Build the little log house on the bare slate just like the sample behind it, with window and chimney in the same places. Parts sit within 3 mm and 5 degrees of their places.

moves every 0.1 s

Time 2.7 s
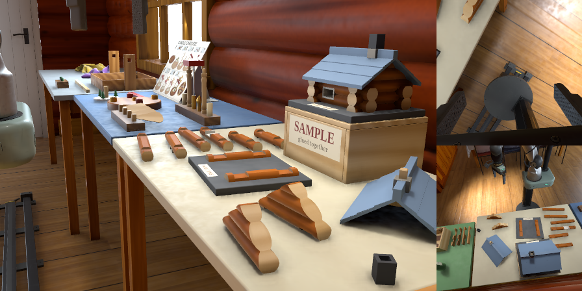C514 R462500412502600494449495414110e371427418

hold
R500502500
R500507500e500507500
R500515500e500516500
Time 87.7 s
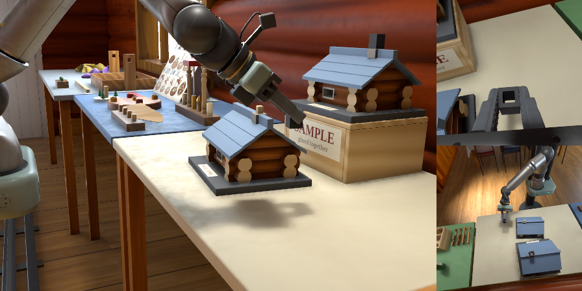C514 R534536446576564513518499402023e432461493

R482484558500494500500
R481486558500494500500
R482488555500494501500
R485492547500495501500
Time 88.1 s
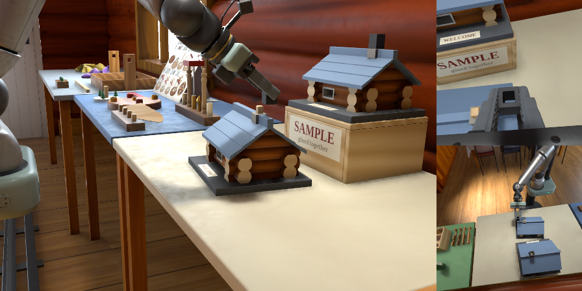C514 R526530471574564520526499404023e415450499

R488497537
R492502524501498500500
R495505514
R499504506
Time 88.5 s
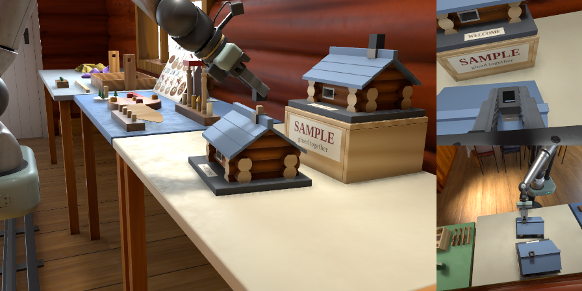C514 R523531480574564522529500404023e409448500

hold
hold
R500506500
R501512500499500500500e507505506
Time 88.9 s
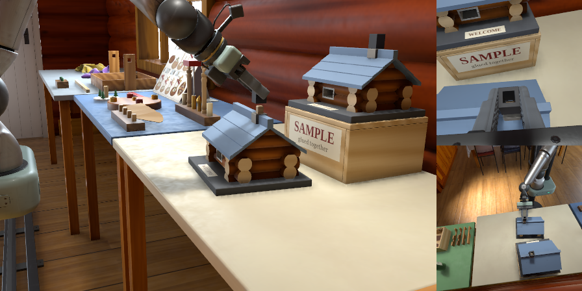C514 R523533480574564522529500404023e410448501

R501514500e508505506
R500511500e507504503
R500508499
R500506500
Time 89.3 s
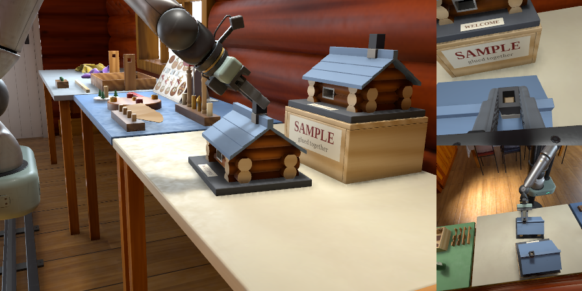C514 R523537480574564521529499404023e413450503

hold
R500501500500500500514
hold
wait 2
R500499500
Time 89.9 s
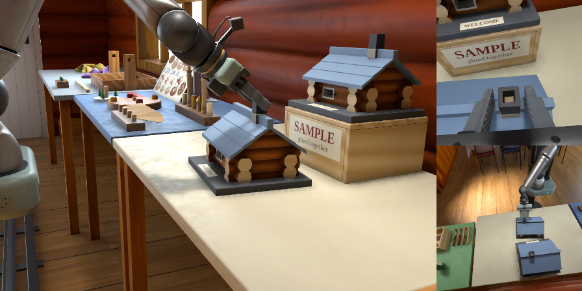C514 R523538480574564521529499404037e413450503

R500494500
R499487500
R494477499
R488467496
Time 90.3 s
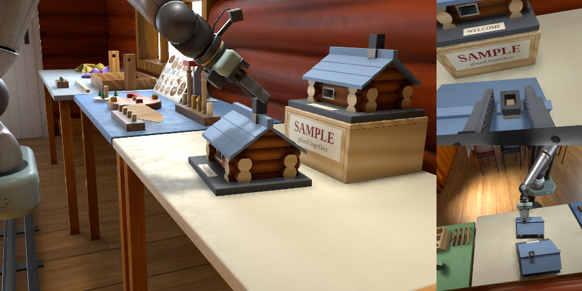C514 R522532480574564521529499404037e409448501

R480458493
R474455492500500500540
R473458493500500500540
R476466494500500500540
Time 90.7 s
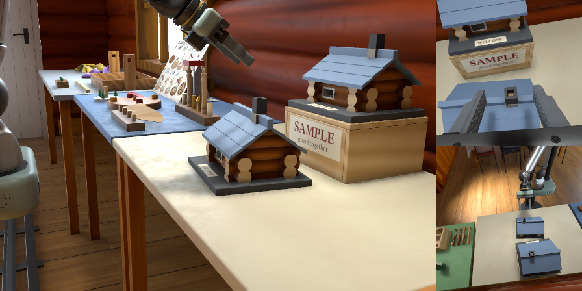C514 R512513477574564521529499404074e389441490

R483477495500500500536
R490486497
R496494499
R499498500
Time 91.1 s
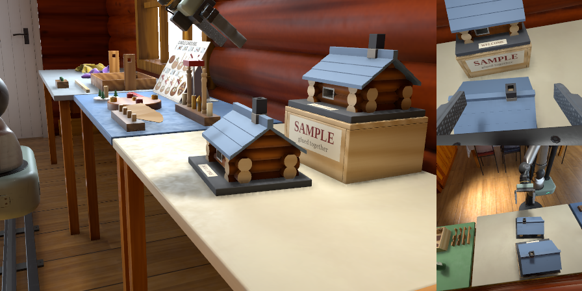C514 R507506476574564521528499404110e380440483

hold
hold
hold
hold
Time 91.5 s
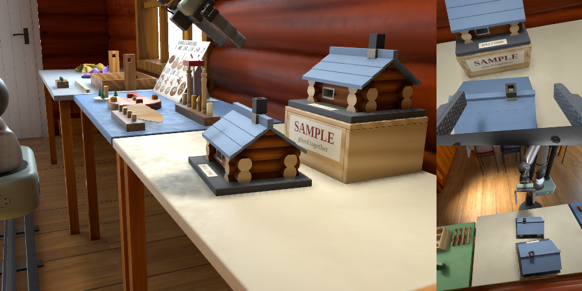C514 R507506476574564521529499404110e380439483

hold
hold
hold
hold
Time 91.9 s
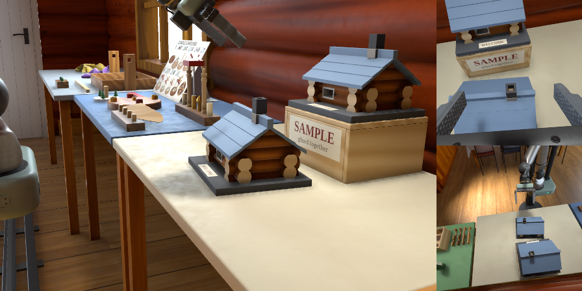C514 R507506476574564521529499404110e380440483

done
